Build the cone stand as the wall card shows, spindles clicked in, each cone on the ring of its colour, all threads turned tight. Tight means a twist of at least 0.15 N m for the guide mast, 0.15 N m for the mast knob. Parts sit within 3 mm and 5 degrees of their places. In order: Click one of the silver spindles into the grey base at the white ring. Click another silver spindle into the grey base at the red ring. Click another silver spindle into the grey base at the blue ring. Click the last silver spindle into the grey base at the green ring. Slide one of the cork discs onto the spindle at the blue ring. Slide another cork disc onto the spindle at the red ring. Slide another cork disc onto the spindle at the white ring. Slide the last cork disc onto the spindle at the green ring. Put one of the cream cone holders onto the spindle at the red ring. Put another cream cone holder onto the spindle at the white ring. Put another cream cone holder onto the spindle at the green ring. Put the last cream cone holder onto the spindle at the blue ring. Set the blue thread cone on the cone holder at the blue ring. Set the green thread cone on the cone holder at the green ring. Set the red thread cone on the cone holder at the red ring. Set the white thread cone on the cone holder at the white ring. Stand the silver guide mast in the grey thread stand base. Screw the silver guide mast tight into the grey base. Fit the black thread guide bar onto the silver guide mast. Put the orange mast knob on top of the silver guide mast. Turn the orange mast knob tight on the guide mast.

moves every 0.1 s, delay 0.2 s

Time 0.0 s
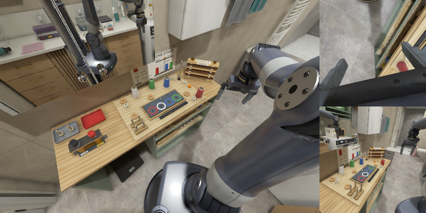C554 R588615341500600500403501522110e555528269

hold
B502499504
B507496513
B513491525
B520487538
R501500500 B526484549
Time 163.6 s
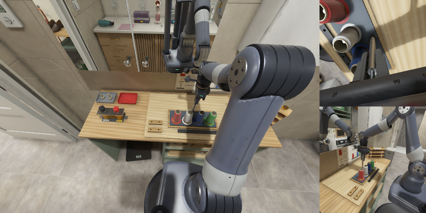C554 R557643362501600500518500598014e550537292

R499499498500454501500
R500500499500445501500
R500500500500445500500
R500499500500445500500
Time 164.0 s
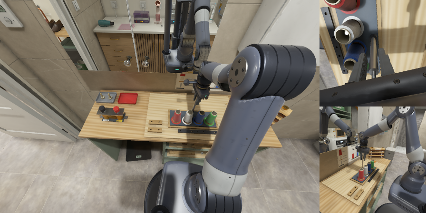C554 R557643362500600500474500597025e550537292

R500499499500446500500
R501500499500445500500
R501500499500446500500
R500499499500446500500
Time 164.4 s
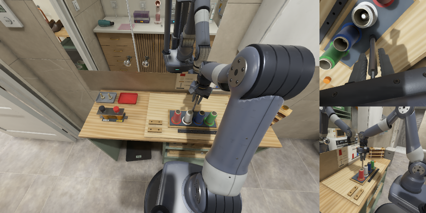C554 R557643362500600500407500537025e550537292

R500499499500446500500
R500499499500445500500
R501500499500445501500
R501500499500446501500
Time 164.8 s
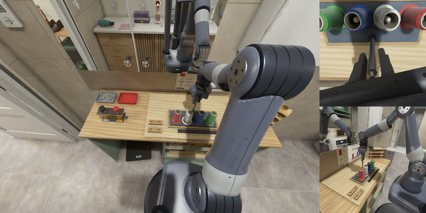C554 R557643362501600500406501467025e550537292

R500499500501446500500
R500499500501445500500
R500499499500445500500
R501500499500446500500
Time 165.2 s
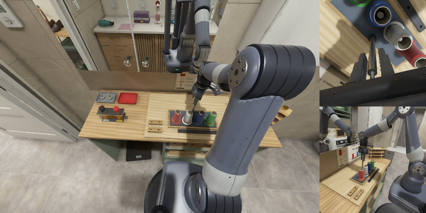C554 R557643362500600500470500405025e550537292

R500500499501445500500
R500500499501445500500
R500499499500445500500
R501499499500446500500
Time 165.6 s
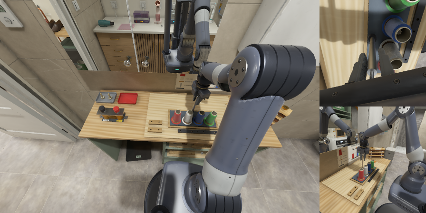C554 R557643362500600500541500409025e550537292

R501499500500453500475
R500499499500491500500
R500500499500532500500
R500500499500551500500
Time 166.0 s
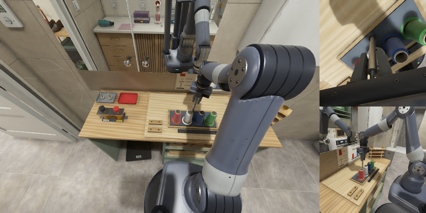C554 R557643362500600500589500455016e550537292

R501500499500554500500
R501500499500555500500
R501500499500555500500
R501500499500554500500
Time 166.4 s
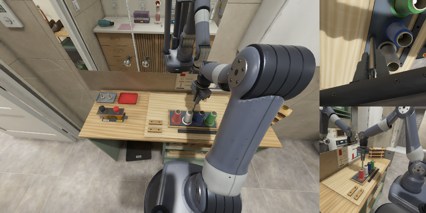C554 R557643362500600500526500403014e550537292

R501500498500555500500
R501500498500555500500
R501500498499554500500
R500500498499555500500
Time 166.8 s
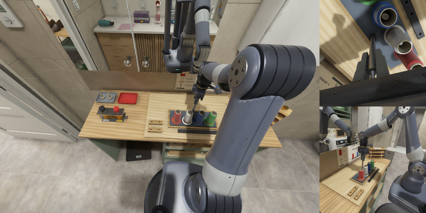C554 R557643362500600501456500410013e550537292

R500500498499555500500
R500500498499555500500
R500500498499555500500
R500500498499554500500
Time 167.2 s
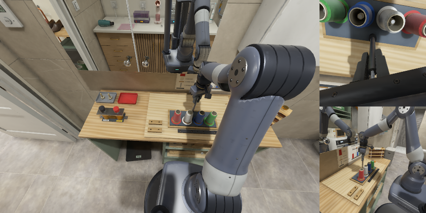C554 R557643362500600501404501472013e550537292

R500500498499554501500
R500500498499555501500
R500500498499554501500
R500500498499554501500
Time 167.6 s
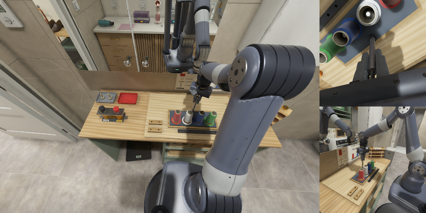C554 R557643362501600500414500551013e550537292

R499500498499555501500
R499500498499555501500
R499500498500551501500
R499500498500532501500
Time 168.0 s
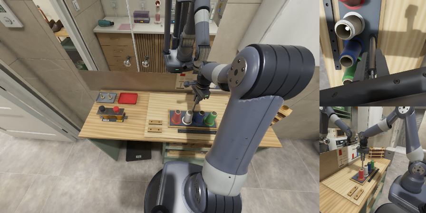C554 R557643362501600500489500599013e550537292

hold
hold
R499500498500500501500
hold
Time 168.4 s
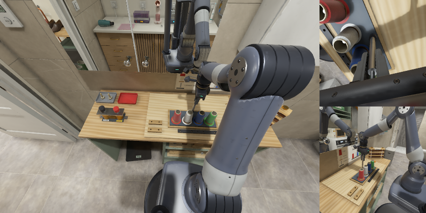C554 R557643362501600500518500598013e550537292

R500499499500500500500
hold
hold
hold
R500499499500500500500
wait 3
R500499499500496501511
R500500499500477501500
R499500498500456501500
R500500499500447501500
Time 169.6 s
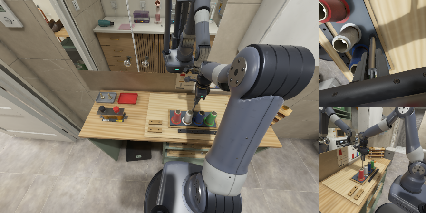C554 R557643362500600500511500599019e550537292

R501499499500446500500
R501499499500446500500
R500499499500445500500
R500499499500445500500
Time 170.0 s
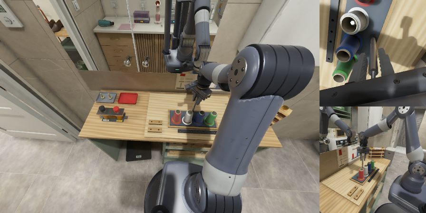C554 R557643362500600500438500578024e550537293

R500500499500446500500
R500500499500445500500
R500500500500445501500
R501499500500445501500
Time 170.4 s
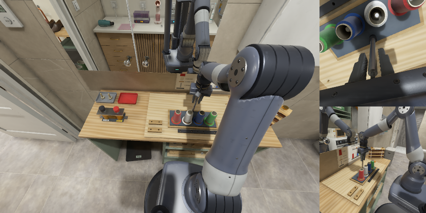C554 R557643362501600500400501497024e550537292

R501499499501446500500
R500499499501445500500
R500499499500445500500
R501500499500446500500
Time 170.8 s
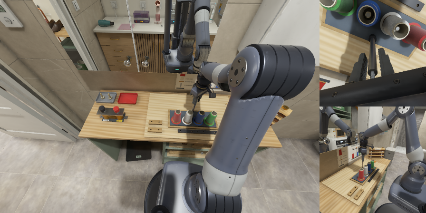C554 R557643362500600500434500424024e550537292

R501500499501446500500
R500499499501445500500
R500499499500445500500
R500500500500446500500
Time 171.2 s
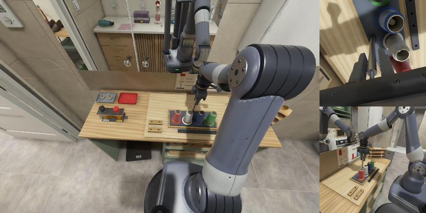C554 R557643362500600501511500401024e550537292

R501500500500446500500
R501499499500445500500
R500499499500453500475
R500499499501492500500
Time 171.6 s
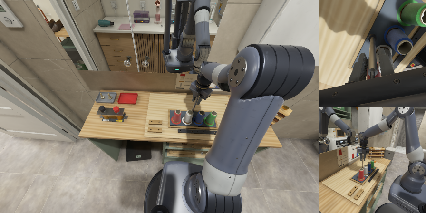C554 R557643362500600500574500433024e550537292

R500500499500532500500
R501500499500551500500
R501500499500555500500
R501500499500555500500
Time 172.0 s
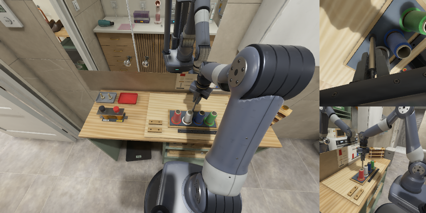C554 R557643362500600500570500429014e550537292

R501500499500555500500
R501500499500554500500
R501500498500555500500
R501500498500555500500
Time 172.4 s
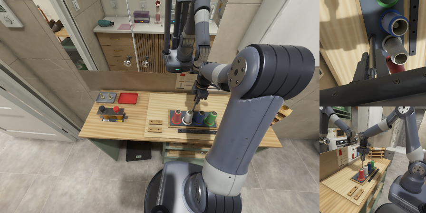C554 R557643362500600500496500400014e550537292

R501500498500552500500
R501500498500540500500
R501500498500526500500
R501500498500519500500
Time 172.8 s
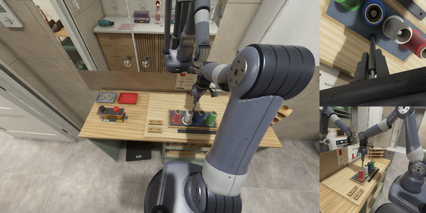C554 R557643362500600500426500432013e550537292

R501500498500518500500
R501500498500518500500
R500500498500520500500
R500500498500533500500
